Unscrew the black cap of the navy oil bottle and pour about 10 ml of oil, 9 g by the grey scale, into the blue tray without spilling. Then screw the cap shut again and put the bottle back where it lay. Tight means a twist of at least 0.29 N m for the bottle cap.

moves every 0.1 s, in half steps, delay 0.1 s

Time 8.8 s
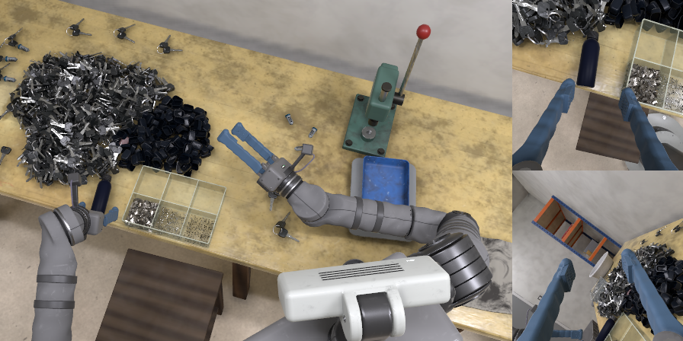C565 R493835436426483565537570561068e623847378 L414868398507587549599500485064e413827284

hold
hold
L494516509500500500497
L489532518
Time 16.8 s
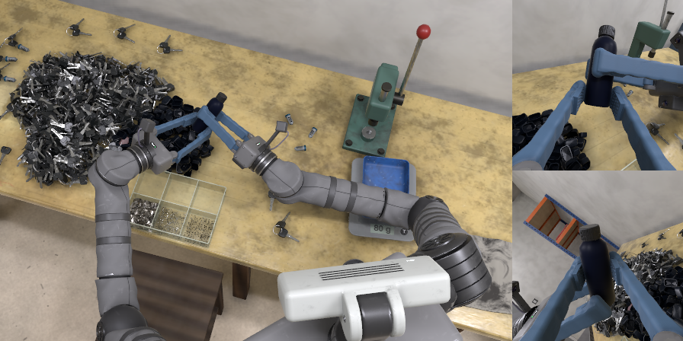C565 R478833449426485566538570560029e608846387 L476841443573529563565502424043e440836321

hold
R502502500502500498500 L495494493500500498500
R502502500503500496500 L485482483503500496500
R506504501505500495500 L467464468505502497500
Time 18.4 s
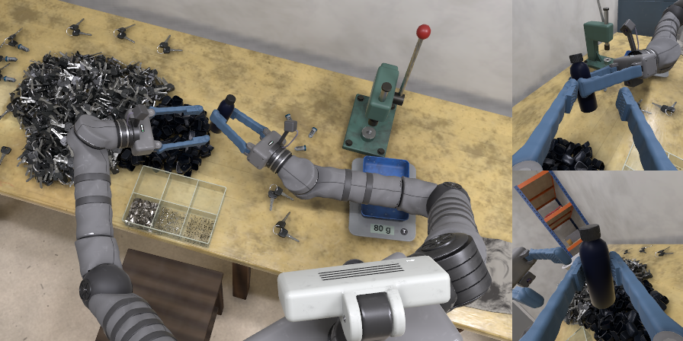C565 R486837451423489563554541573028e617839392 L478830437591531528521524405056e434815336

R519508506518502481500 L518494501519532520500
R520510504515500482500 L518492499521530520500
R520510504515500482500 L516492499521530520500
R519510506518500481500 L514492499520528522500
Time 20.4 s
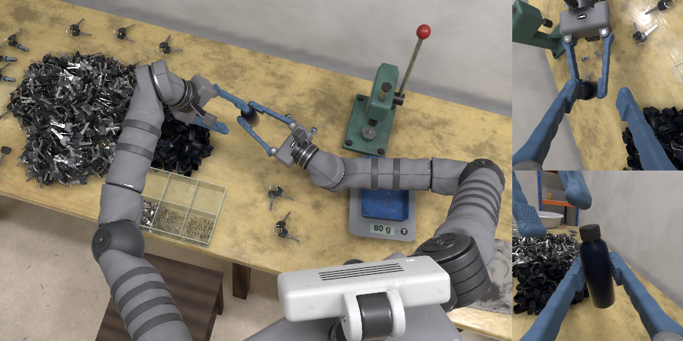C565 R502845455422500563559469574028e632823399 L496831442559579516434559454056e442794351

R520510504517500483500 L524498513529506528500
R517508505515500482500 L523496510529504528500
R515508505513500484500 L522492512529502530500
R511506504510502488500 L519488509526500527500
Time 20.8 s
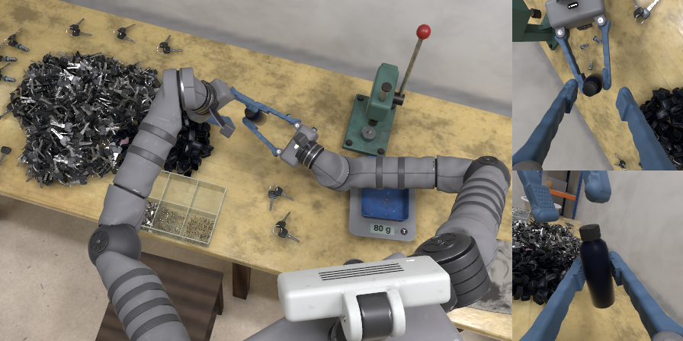C565 R506847456422502563555454570028e635820400 L501830445544584530422553467056e440794350

R510506502510502492500 L515490509520500522500
R508502501507500493500 L509492506514500515500
R504502501503500496500
L502498502501500504500
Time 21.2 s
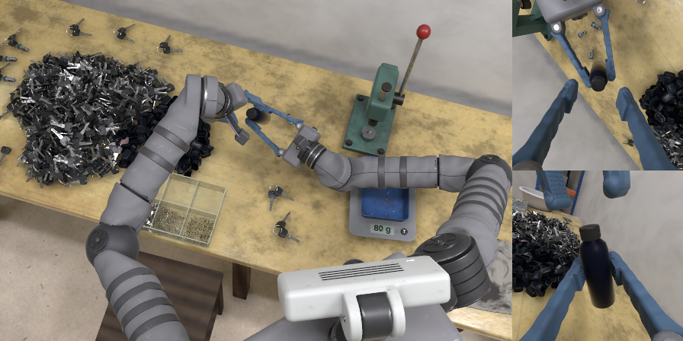C565 R507847456423503563554449567028e635819400 L503829446535585538416547472056e440793350

L500500500
hold
hold
L504512503502502500484e508514501
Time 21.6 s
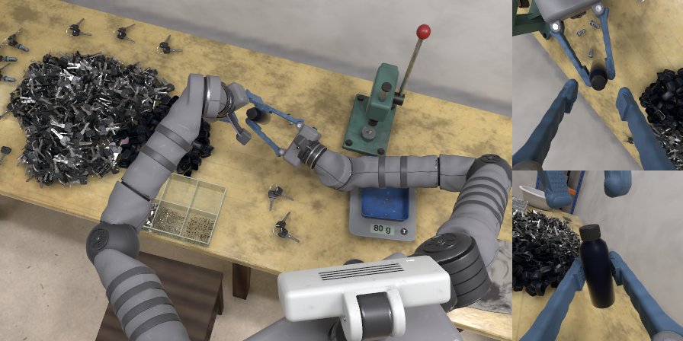C565 R507847456423503563553449567028e635819400 L503829446534586538416546472056e440792351

L509524508502504502500
L514536513504508503500
L516538515504508503500
L514536513504508503500
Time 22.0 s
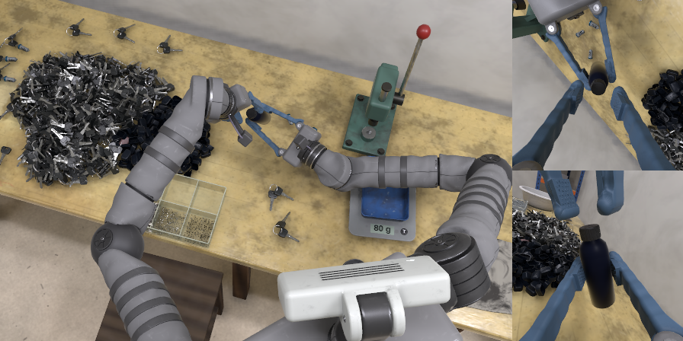C565 R507847456423503564554449567028e635819400 L504833447535586538414546475040e442794351

L510528510
L507518505502502502500
L504508503
hold
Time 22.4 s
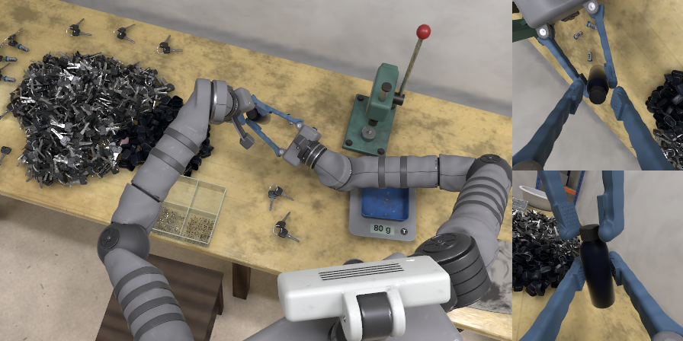C565 R507847456423503563553449567028e635819400 L506838449534586538413545478040e444797352

hold
L500498500500500500460
hold
hold
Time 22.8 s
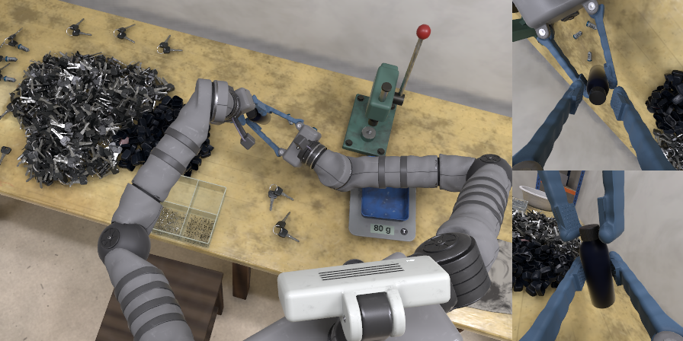C565 R507847456423503563553449567028e635819400 L506838449534586538413545478040e444797352

L500500500
hold
hold
hold
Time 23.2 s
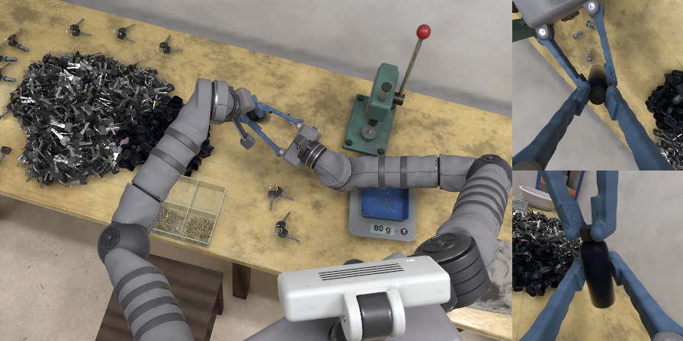C565 R507847456423503564554449567028e635819400 L506837449534586538413544478021e444797352

hold
hold
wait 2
L500500500497492495500
L500500500492480490500
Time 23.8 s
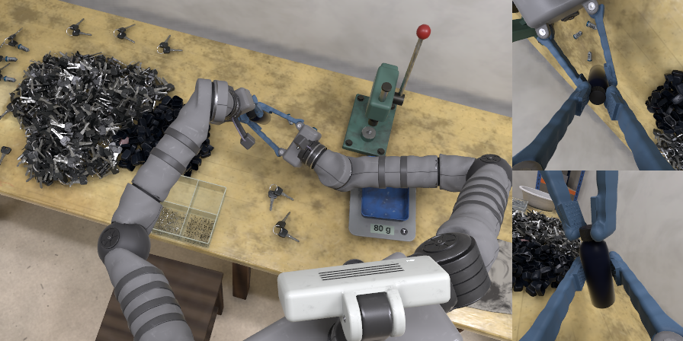C565 R507847456423503563554449567028e635819400 L506838449534586538413545478021e444797352

L500500500483460483500
L500500502476440473500e512520500
L500500500468416464500e514528499
L498500500461400456500e519532497
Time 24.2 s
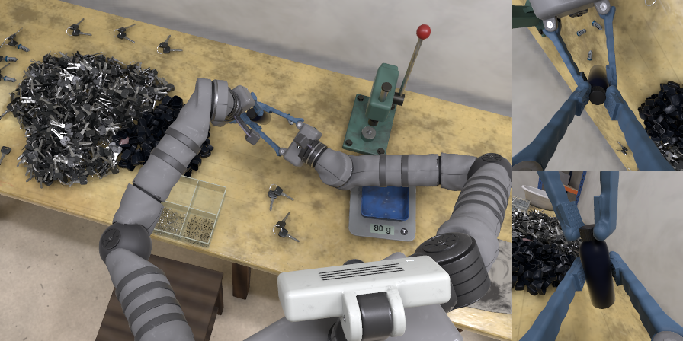C565 R507847456422504562552449569028e636818400 L506837449534586538426550454021e446799352

L498500500456392451500
L500500500456390449500e512518500
L500500500456390449500e508512499
L500500500456390451500e502504500
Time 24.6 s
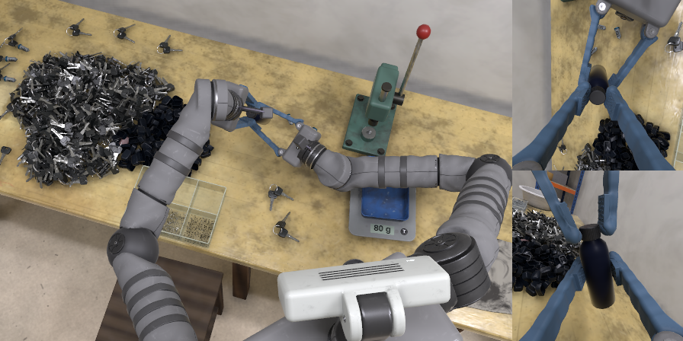C565 R507847456423503564554449567028e635819400 L506837449534586538475547415021e448803352

L500500500456390451500e498496500
L500500500456390451500e498498500
L498500500456388449500e498498500
L500500500454388449500e498500500
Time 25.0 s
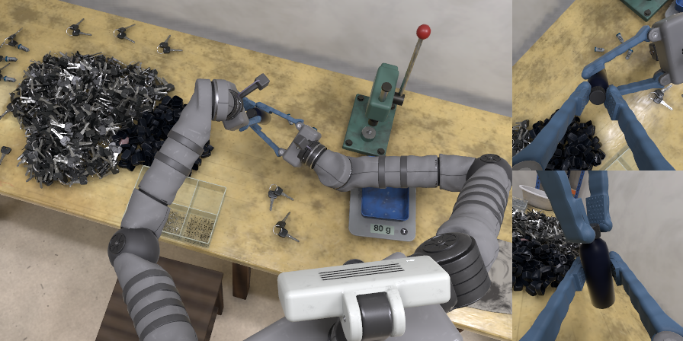C565 R507847456423503564553449567028e635819400 L506837449534586538544521413021e448803352

L500500500454390449500e500502500
L500500500456390449500e500500500
L500500500456390449500e500504498
L500500498456390449500e500502500
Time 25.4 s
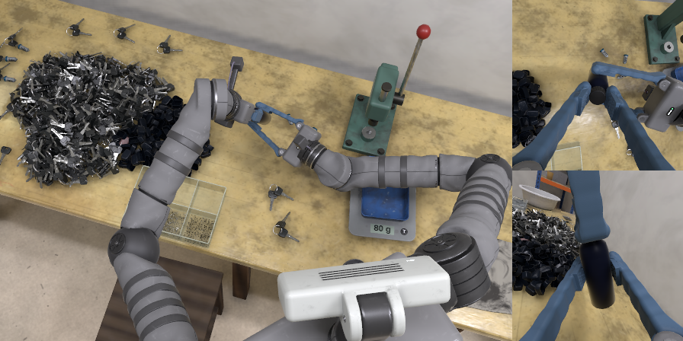C565 R507848456423503564553449567028e635819400 L506837449534586538589483458021e448803352

L500500500456390449500e500502500
L500500500456390449500e502504500
L500498500456390449500e500500500
L500500500456388449500e502504500
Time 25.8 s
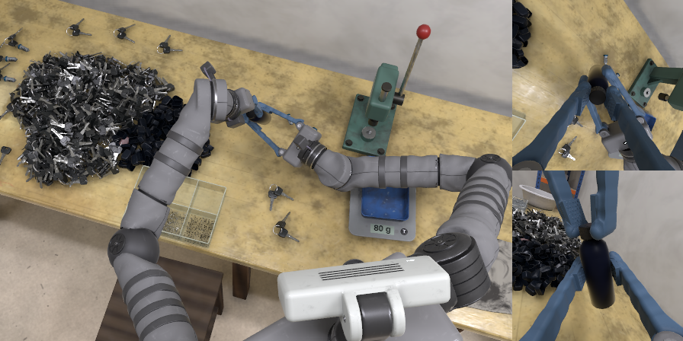C565 R507847456423503564553449567028e635819400 L506837449534586538581452535021e448803352

L500500500456388449500e500502500
L500500500456390449500e500502500
L500500500456390449500e502504500
L500498500456390449500e500502500
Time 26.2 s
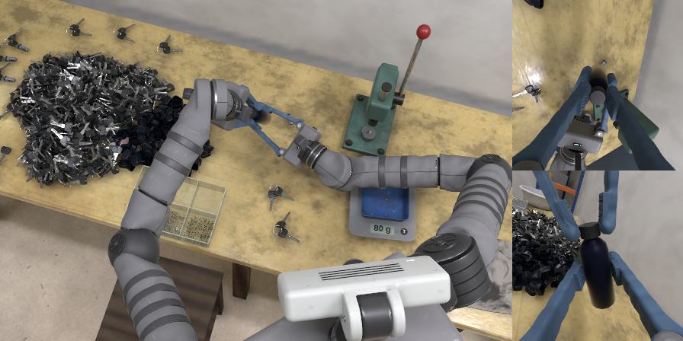C565 R507847456423503563553449567028e635819400 L506837449534586538525453585021e448803352

L502498500456388449500e502504500
L500500500456388449500e500502500
L500500500456390449500e498498500
L500500500458392452500e502504500
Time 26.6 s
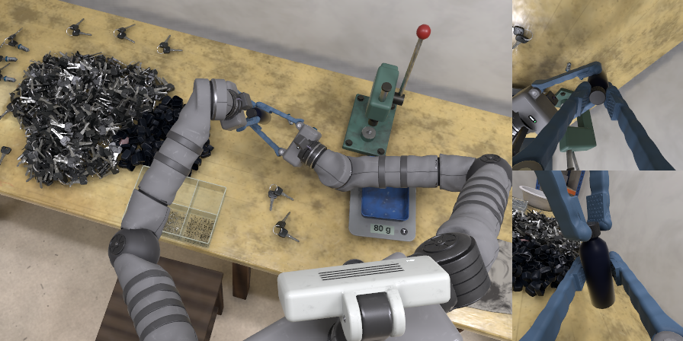C565 R507847456423503563553449567028e635819400 L506837449534586538463475590021e448803352

L500500500463408459500
L500498500471426468500
L498496500481454480500
L496490497
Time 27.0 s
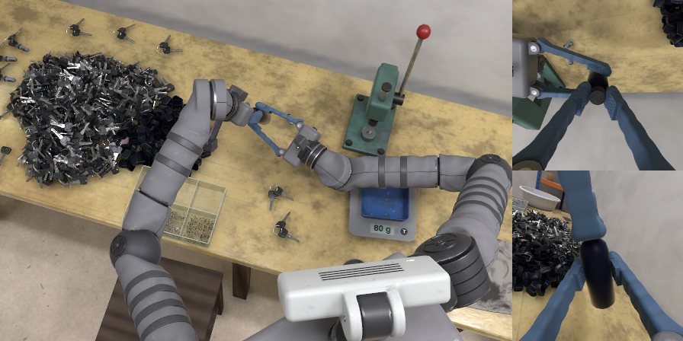C565 R507847456423503564554449567028e635819400 L506837448535586538418508557021e449804351

L495486495
L493482493
L495486493
hold
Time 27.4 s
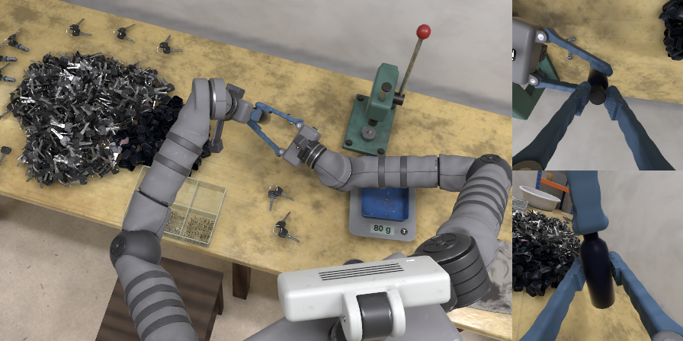C565 R507847456423503563553449568028e635819400 L505835448534586538413513548021e448804351

hold
hold
L493486495
R504502501 L488470488
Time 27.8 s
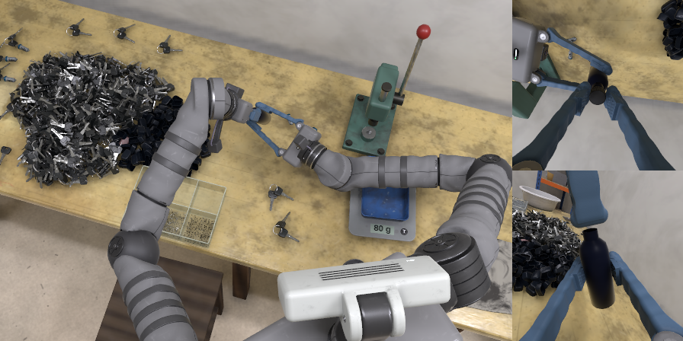C565 R507847456423503563553449567028e635819400 L505834447534586538413513548021e448804351

R521510498501498496500 L483458483
R543518496501498494500 L483458481
R578526486500494488500 L490472486
R604526476501492484500
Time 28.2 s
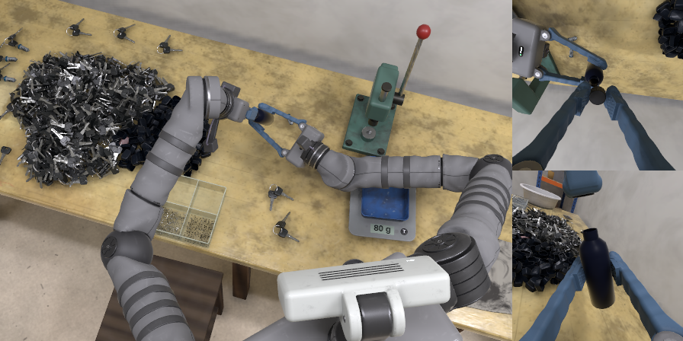C565 R512849456422505563552448568028e640816398 L502827444534586538413513548021e444801350

R626526468502492480500
R633524463502490478500 L500498500
R635522462500490478500
R635520462500490478500
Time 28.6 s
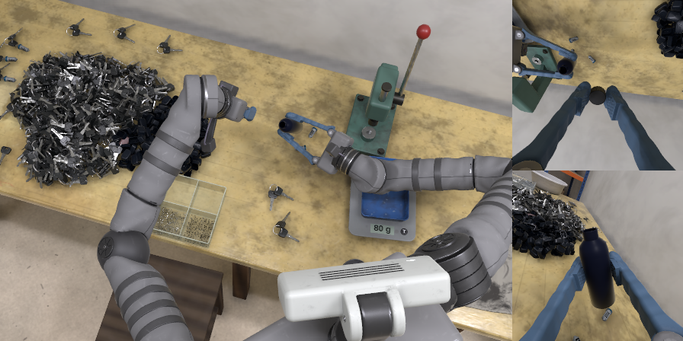C565 R530853451421512560544442569028e653806393 L502826444534586538413513548021e444801350

R635520460500490478500
R635520460500490478500
R637522460502490476500
R637520462502490478500
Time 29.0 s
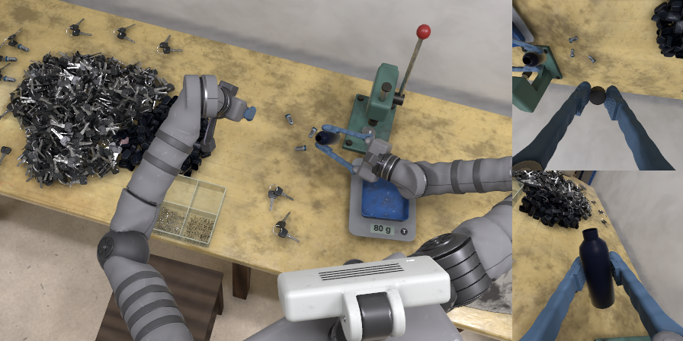C565 R553857444420523555532437571028e665788386 L501826444534586538413513548021e444800350

R637522460500490478500
R637522462500490478500
R637522460500490476500e516416468
R635520462502490476500
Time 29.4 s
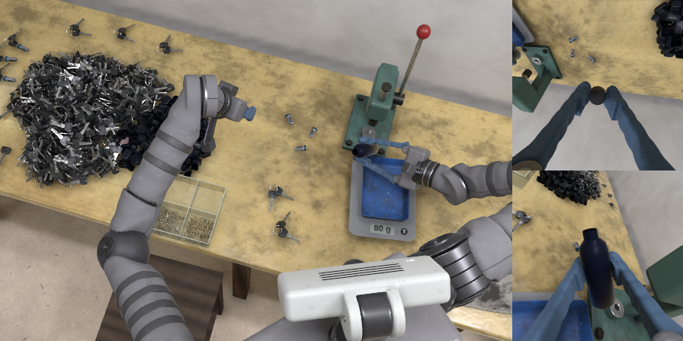C565 R576860438421533551519434572028e670771381 L501826444534586538413513548021e444800350

R624520468507492471500
R604520474512494468500
R572518487519496463500
R543514498525498462500
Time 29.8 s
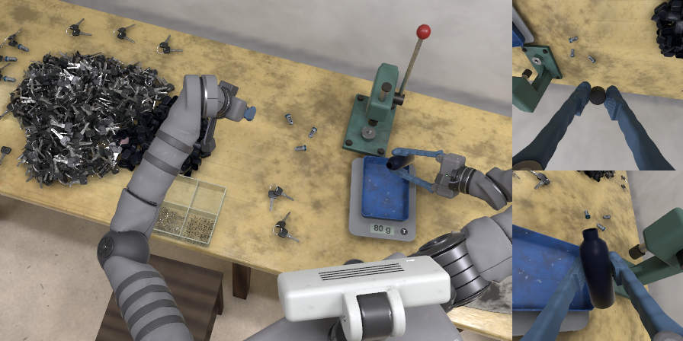C565 R597864432425544549504429570028e672759376 L501826444534586538413513548021e444800350

R520510504527498462500
R511508506529500463500
R507504505529500463500
R506504503529500465500
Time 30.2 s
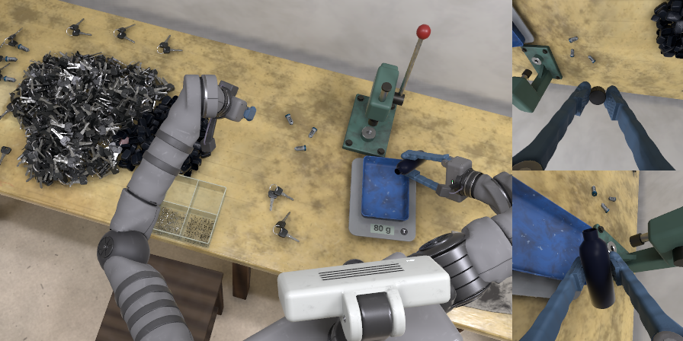C565 R603866432435552556487420559028e672756374 L501826444534586538413513548021e444800350

R504502503524500470500
R504502501519500475500
hold
hold
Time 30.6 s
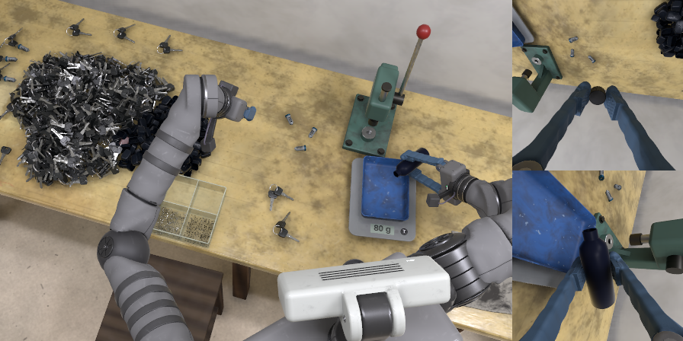C565 R604866432445554563471416546028e672756374 L501826444534586538413513548021e444800350

hold
hold
hold
hold
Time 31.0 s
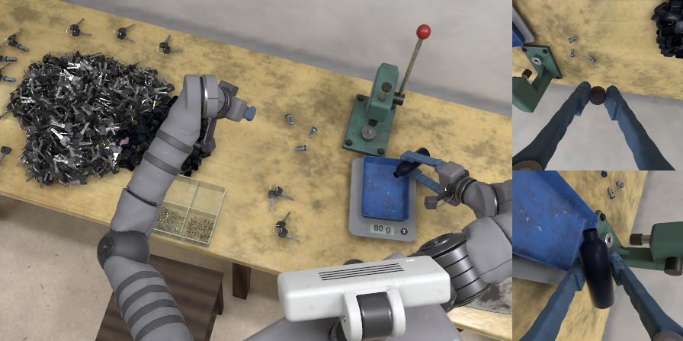C565 R604866432446554565469416545028e672756374 L501826444534586538413513548021e444800350

hold
hold
hold
R490500488
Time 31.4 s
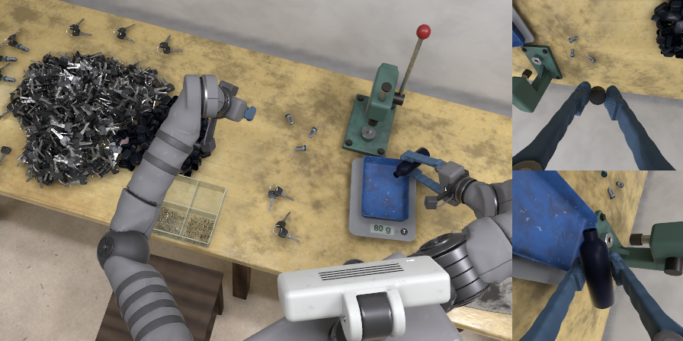C565 R604866432446554565469416545028e672756374 L501826444534586538413513548021e444800350

R478500476
R470500466
R470500464
R480500476
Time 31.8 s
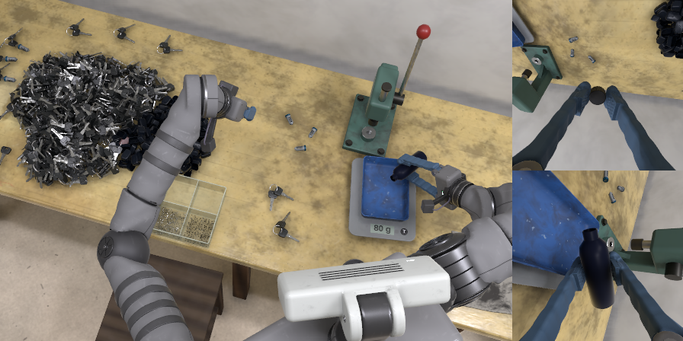C565 R601866429446554565469416545028e672757374 L501826444534586538413513548021e444800350

R490500486
hold
hold
hold
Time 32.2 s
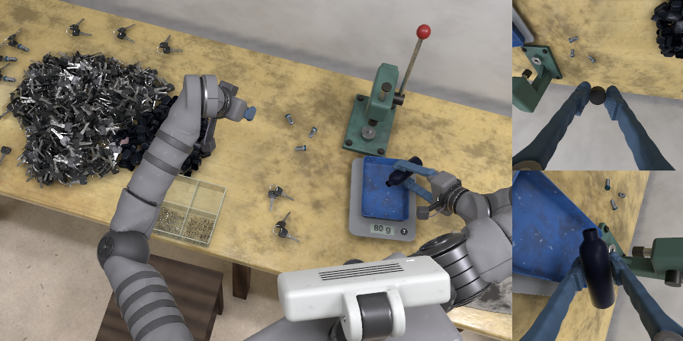C565 R599866426446554565469416545028e672757375 L501826444534586538413513548021e444800350

hold
hold
hold
hold
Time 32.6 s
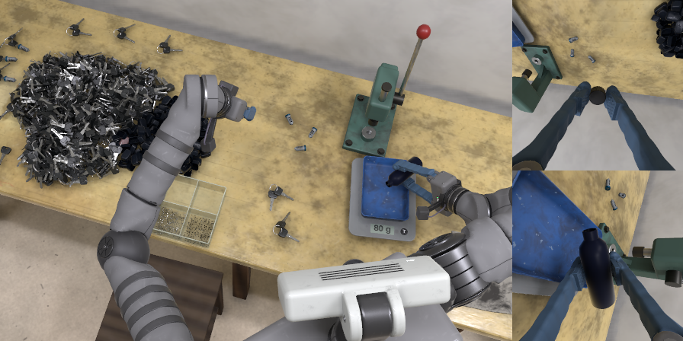C565 R599866426446554565469416545028e672757375 L501826444534586538413513548021e444800350

R500498502508500489500
R500500502516500481500
R500500500513500482500
hold
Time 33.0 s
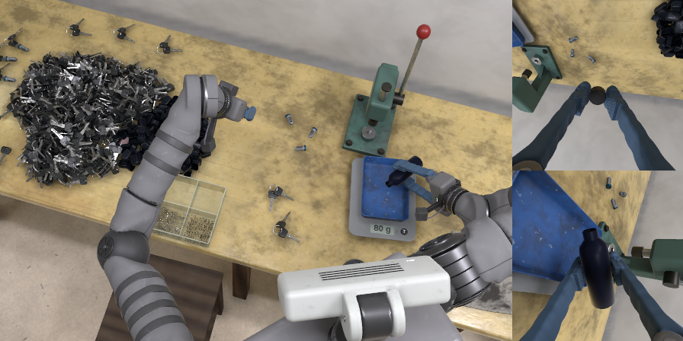C565 R599866426449554567465416541028e672758375 L501826444534586538413513548021e444800350

hold
hold
hold
hold
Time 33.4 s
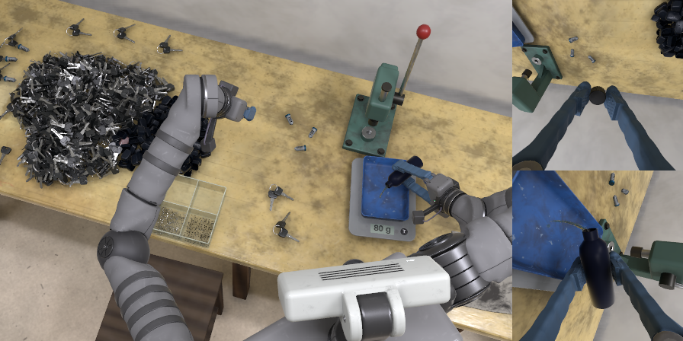C565 R599866426451554568461416539028e672758375 L501826444534586538413513548021e444800350

hold
hold
hold
hold
